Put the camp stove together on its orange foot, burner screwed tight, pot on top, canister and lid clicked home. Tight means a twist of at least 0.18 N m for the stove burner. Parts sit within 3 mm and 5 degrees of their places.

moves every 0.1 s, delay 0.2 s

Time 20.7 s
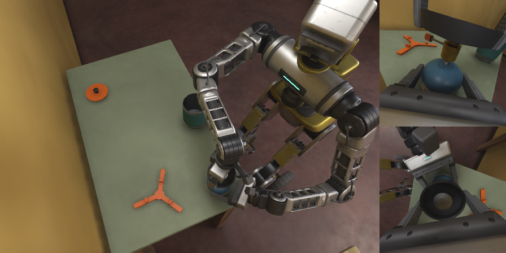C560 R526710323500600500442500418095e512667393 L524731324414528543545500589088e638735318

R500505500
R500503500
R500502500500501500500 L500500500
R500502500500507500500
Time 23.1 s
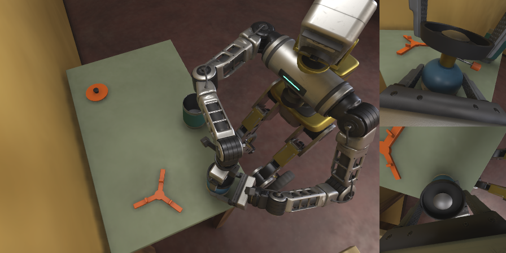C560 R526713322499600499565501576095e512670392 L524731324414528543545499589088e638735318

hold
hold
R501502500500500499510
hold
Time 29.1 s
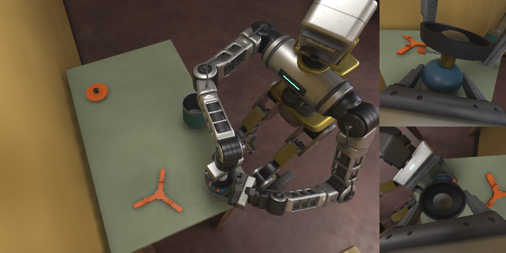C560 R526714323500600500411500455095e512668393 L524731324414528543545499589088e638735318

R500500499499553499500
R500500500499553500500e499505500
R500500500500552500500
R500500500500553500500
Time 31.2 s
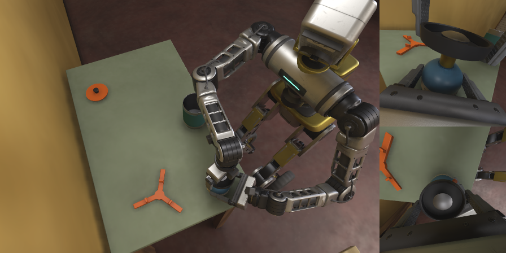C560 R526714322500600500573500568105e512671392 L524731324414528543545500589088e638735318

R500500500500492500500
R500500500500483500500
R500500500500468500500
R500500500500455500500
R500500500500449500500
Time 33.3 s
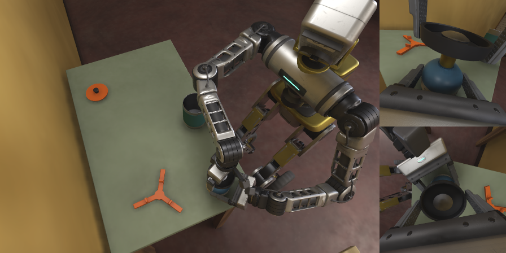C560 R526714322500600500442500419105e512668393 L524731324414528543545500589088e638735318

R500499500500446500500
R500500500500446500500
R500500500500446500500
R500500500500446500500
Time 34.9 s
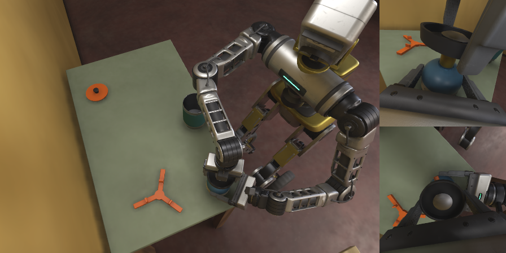C560 R526714322500600500597500478095e512667393 L524731324414528543545500589088e638735318

R500500500500503500490
R500500500500508500500
R500500500500523500500
R500500500500539500500
R500500500500548500500e500504501
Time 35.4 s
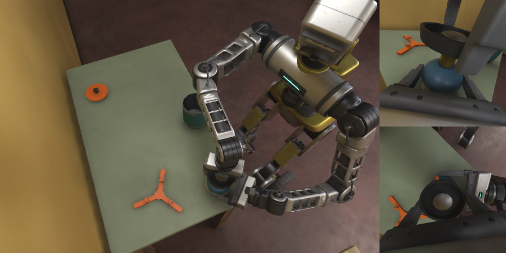C560 R526714322500600500596500472095e512667393 L524731324414528543545500589088e638735318

R500501500500551500500
R501501500500552500500
R501501500500553500500
R501501500500553500500
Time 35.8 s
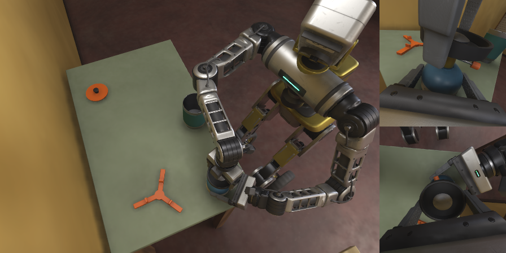C560 R526714322500600500557500418095e512668393 L524731324414528543545500589088e638736318

R501501500500553500500
R501501500500553500500
R501501500500553500500
R501501500500553499500
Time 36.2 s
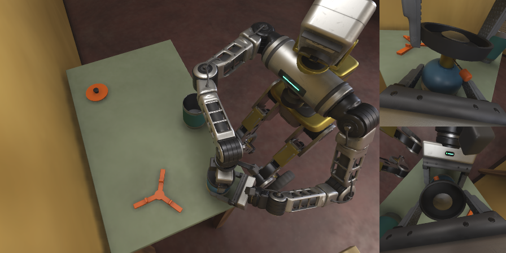C560 R526714322499600500471500404095e512668393 L524731324414528543545500589088e638736318

R501501500500552499500e500505499
R501501500500552500500
R501501500500553500500
R500501500500553499500
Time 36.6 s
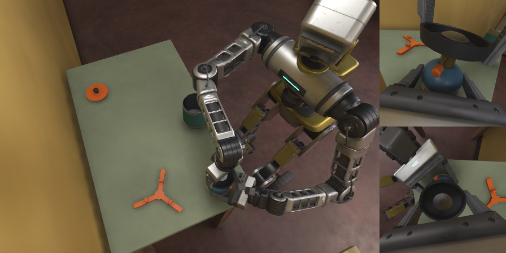C560 R526714323500600500416500445095e512669393 L524731324414528543545499589088e638736318

R500501499500553499500
R501501499500553500500
R501501499500553500500
R500501500500553500500
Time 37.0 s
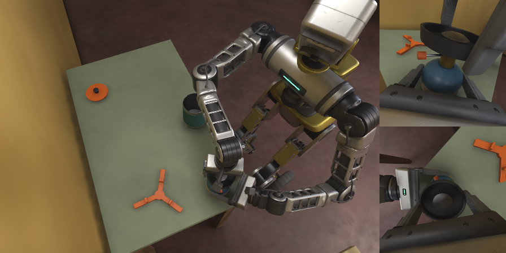C560 R526714323500600500403500522095e512669393 L524731324414528543545499589088e638735318

R500501500500553499500
R500501500500553500500
R500501500500553500500
R500501500500553500500e501507500
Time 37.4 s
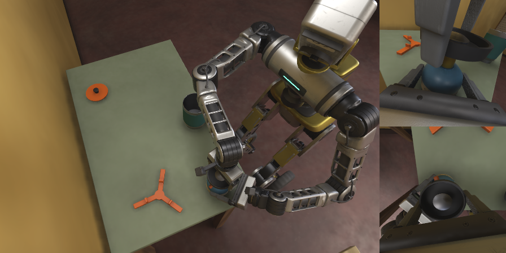C560 R526714323500600500448500586095e512670393 L524731324414528543545499589088e638735318

R500501500500553500500
R500501500500552500500
R500501500500548500500
R500501500500535500500
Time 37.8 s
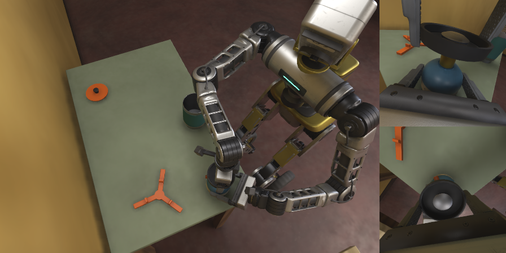C560 R526714322500600500526500597095e512671392 L524731324414528543545500589088e638735318

R500501500500520500500
R500501500500509500500
hold
hold
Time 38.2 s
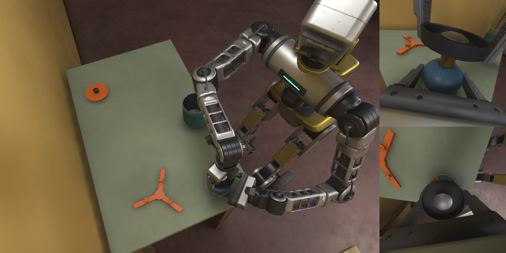C560 R526714322500600500573500569095e513672392 L524731324414528543545500589088e638735318

R500501500500500500510
R500501500500500500509
hold
hold
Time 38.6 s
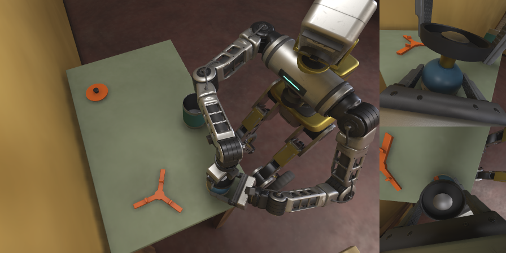C560 R526715322500600500574500568105e513672392 L524731324414528543545500589088e638735318

R500499500500498500500
R500499500500492500500
R500500500500483500500
R499500500500468500500
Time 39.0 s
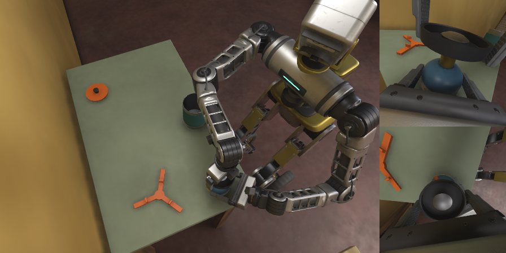C560 R526715322500600500573500569104e513672392 L524731324414528543545500589088e638735318

R499500500500454500500
R500500500500448500500
R500500500500447500500
R500500500500446500500
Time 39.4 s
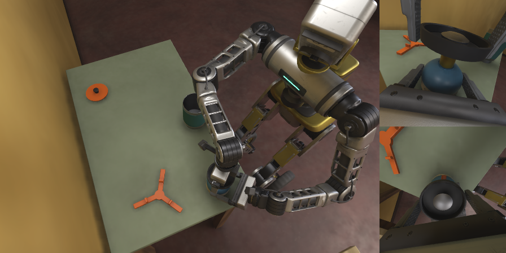C560 R526715322500600500525500597104e512671392 L524731324414528543545500589088e638735318

R500500500500446500500
R500500500500446500500
R500500500500445500500
R500500500500445500500
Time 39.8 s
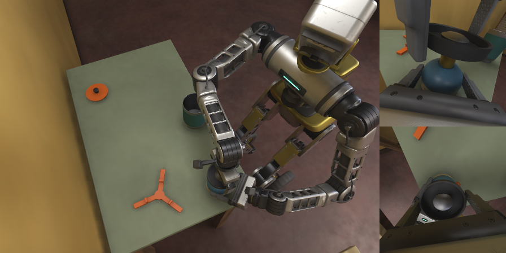C560 R526715322500600500456500590104e512670392 L524731324414528543545500589088e638735318

R500500500500446500500
R500500500500446500500
R500500500500446500500
R500500500500446500500
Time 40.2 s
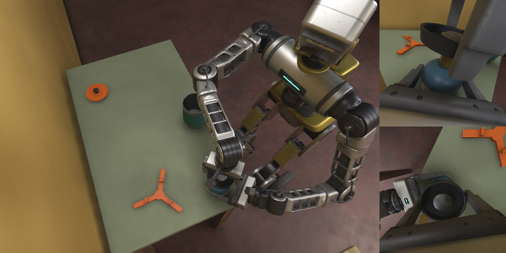C560 R526715322500600500404500528104e512669393 L524731324414528543545500589088e638735318

R500500500500446500500
R500500500500446500500
R500500500500446500500
R500500500500446500500
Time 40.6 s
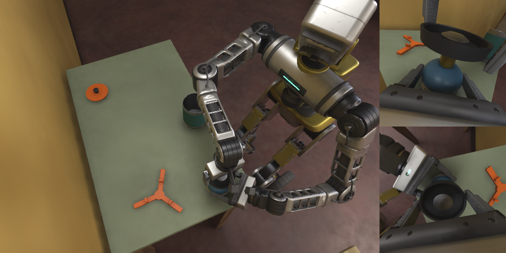C560 R526715322500600500414500449104e512668393 L524731324414528543545500589088e638735318

R500500500500446500500
R500500500501446500500
R500500500501446500500
R500500500500445500500
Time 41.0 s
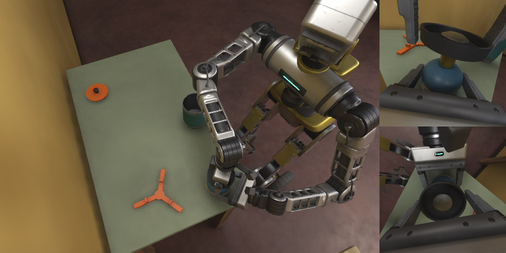C560 R526715322500600500489500401104e512668393 L524731324414528543545500589088e638735318

R500500500500445500500
R500499500500446500500
R500499500500448500500
R500500500500455500500
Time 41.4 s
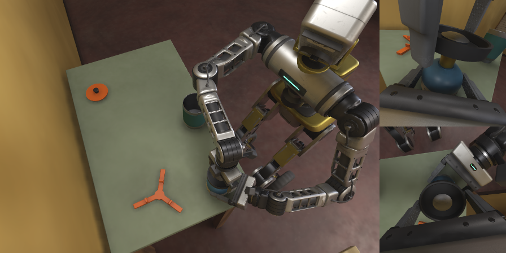C560 R526715322500600500566500425104e512667393 L524731324414528543545500589088e638735318

R500501500500466500500
R500500500500481500500
R500500500500493500500
hold
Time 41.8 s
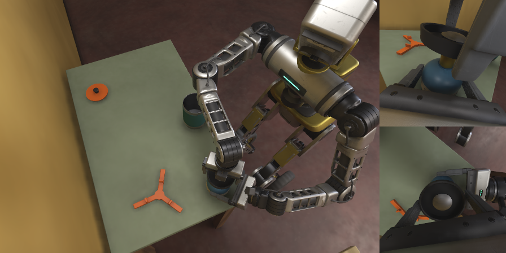C560 R526715322500600500596500472104e512667393 L524731324414528543545500589088e638735318

hold
R500500500500500500460
R500500500500500500460
R500500500500500500460
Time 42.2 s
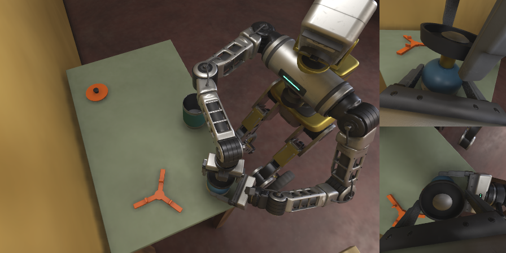C560 R526715322500600500598500478098e512667393 L524731324414528543545500589088e638735318

R501500500500500500490
R500500500500501500490
R500500500500504499490
R500500500500509499500
R501500500500524500500e500504501
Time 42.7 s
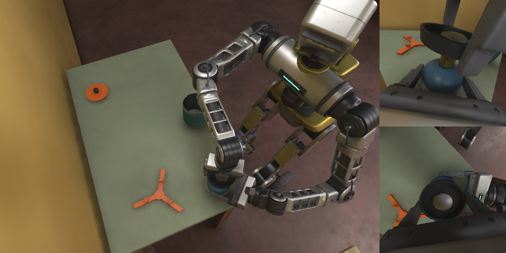C560 R526715322499600500597501477095e512667393 L524731324414528543545500589088e638735318

R501500500500539500500
R501500500500548499500
R500500500500552499500
R501500500500554500500
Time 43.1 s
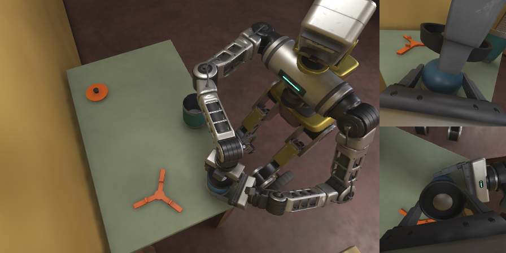C560 R526715322499600500572501430095e512668393 L524731324414528543545500589088e638736318

R501500500500554500500
R501500500500554500500
R500500500500554499500
R500500500499554499500
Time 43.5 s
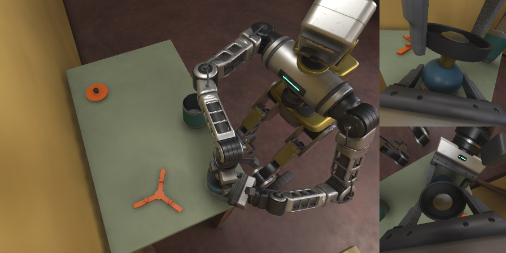C560 R526715322499600500509500400095e512668393 L524731324414528543545500589088e638736318

R501500500499555500500e499505500
R501500500500555500500
R501500500500554499500
R500500500500554499500
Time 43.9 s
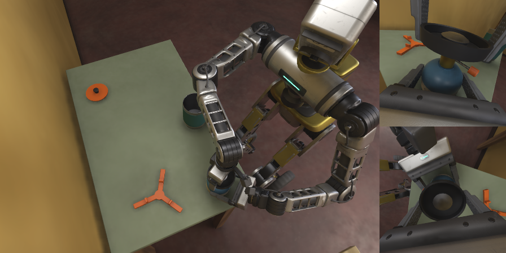C560 R526715323499600500432500426095e512669393 L524731324414528543545500589088e638735318

R500500500500554500500
R501500500500554500500
R500500500500554500500
R500500500500555500500
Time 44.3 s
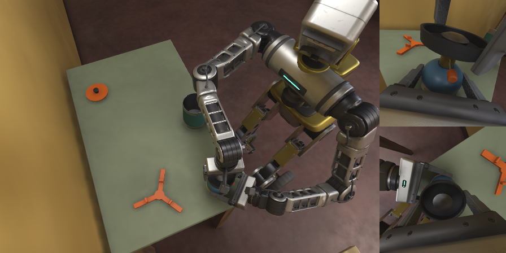C560 R526715323500600500400500509095e512669393 L524731324414528543545500589088e638735318

R500500500500555500500
R500500500500554500500
R500500500500554500500
R500500500500554500500
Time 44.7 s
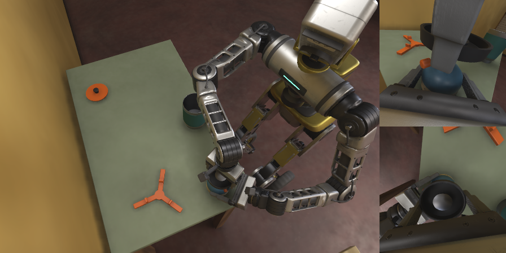C560 R526715322500600500432500573095e512670393 L524731324414528543545500589088e638735318

R500500500500554500500
R500501500500551500500
R500501500500545500500
R500500500500531500500
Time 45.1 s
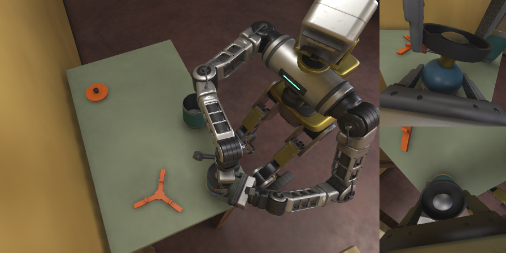C560 R526715322500600500515500599095e512670393 L524731324414528544545500589088e638735318

R500500500500516500500
R500500500500507500500
hold
hold
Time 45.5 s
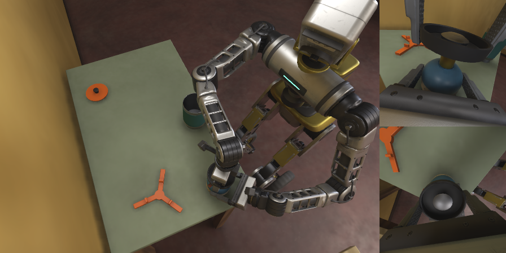C560 R526715323500600500541500591095e512670393 L524731324415528545547499588088e638735318

R500501499500503500510
hold
hold
R500500500
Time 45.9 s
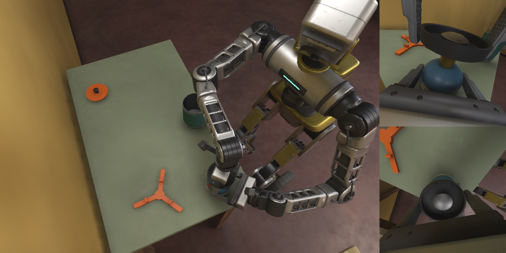C560 R526715322500600500542500591105e512670392 L524731324415528544545500589088e638735318

hold
hold
R500499500
R500497500
R500494500
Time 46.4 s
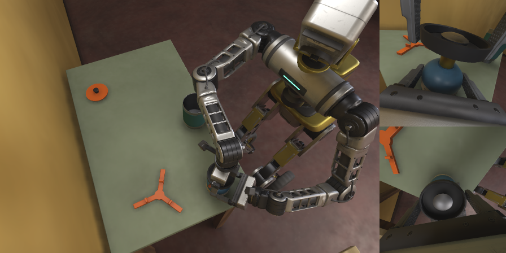C560 R526715322500600500544500590105e512671392 L524731324414528543545500589088e638735318

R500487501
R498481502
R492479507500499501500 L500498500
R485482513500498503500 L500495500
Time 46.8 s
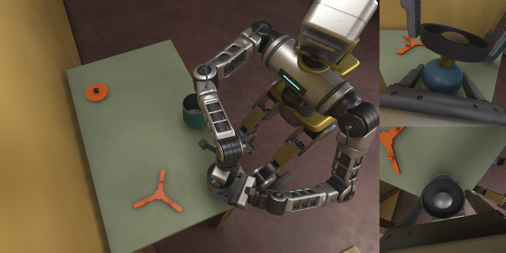C560 R526712322500600500544500590105e513669392 L524731324414528543545500589088e638735318

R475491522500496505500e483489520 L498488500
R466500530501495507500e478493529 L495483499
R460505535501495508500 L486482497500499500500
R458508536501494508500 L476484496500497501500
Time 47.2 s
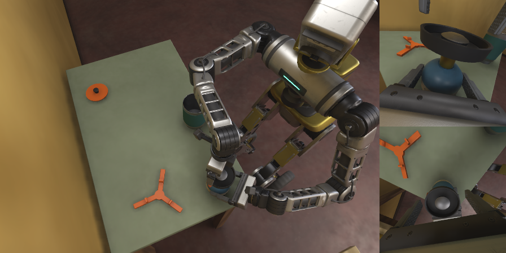C560 R518705330494600500540502592105e505664401 L523728324414528543545500589088e636735316

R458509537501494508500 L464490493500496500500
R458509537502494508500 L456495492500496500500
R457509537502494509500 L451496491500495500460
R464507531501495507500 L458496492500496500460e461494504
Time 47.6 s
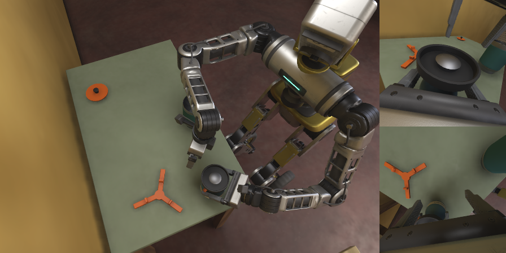C560 R499708346481598500531506595105e496665418 L510722321413528540542500591078e622733314

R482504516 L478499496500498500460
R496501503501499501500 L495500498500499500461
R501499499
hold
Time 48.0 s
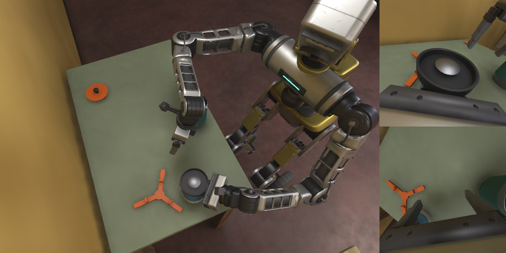C560 R487711356474597500525507597105e494665427 L496721319411528537538499593027e611732315

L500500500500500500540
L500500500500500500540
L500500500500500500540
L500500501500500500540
